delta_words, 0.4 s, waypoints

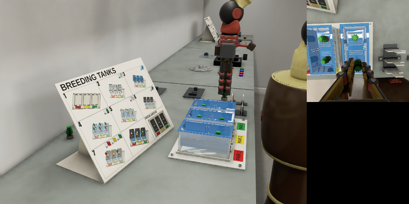R 272 326 1038, 0 100 1, 30 0 95, 19. Base. Camera 479, 0 34 94, 100 1 0

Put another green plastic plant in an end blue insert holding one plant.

R right 1 down 53 near 7 tipnear 1 close 9 B500500500
